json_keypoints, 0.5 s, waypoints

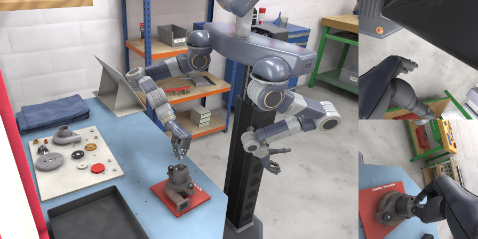R 333 63 175, 26 24 -94, -67 74 0, 0, tips 15 38 124, 17 56 125, 7 45 63, -10 43 56, -22 42 51. L -147 185 60, -91 39 -14, -2 29 96, 96, tips 15 12 123, 21 -106 124, 4 -106 125, -13 -107 122, -28 -104 102. Base. Camera 825 841 869, -46 -73 -50, -86 51 3
{"right": {"points": [302.2, 34.7, 287.4, 340.1, 55.9, 175.0, 326.6, 70.6, 175.1], "thumb": [15.3, 38.2, 124.0], "index": [16.5, 55.9, 125.0], "middle": [6.5, 45.0, 63.0], "ring": [-10.3, 42.9, 56.2], "little": [-21.9, 41.7, 51.3]}, "left": {"points": [-38.1, 138.1, 76.4, -148.7, 201.6, 115.3, -146.1, 168.3, 4.2], "thumb": [15.1, 12.0, 123.1], "index": [21.1, -105.7, 124.2], "middle": [4.0, -106.2, 125.3], "ring": [-12.5, -106.9, 121.5], "little": [-28.1, -104.4, 102.2]}, "base": [0.0, 0.0, 0.000]}

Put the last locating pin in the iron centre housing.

{"right": {"points": [298.7, 56.1, 282.0, 332.9, 82.6, 169.6, 319.4, 97.3, 170.8], "thumb": [16.9, 48.5, 120.7], "index": [18.1, 45.2, 121.2], "middle": [6.5, 44.5, 63.2], "ring": [-10.7, 42.5, 55.7], "little": [-21.5, 41.7, 51.3]}, "left": {"points": [-38.2, 138.0, 76.4, -148.7, 201.5, 115.3, -146.1, 168.1, 4.2]}, "base": [0.0, -0.1, 0.000]}
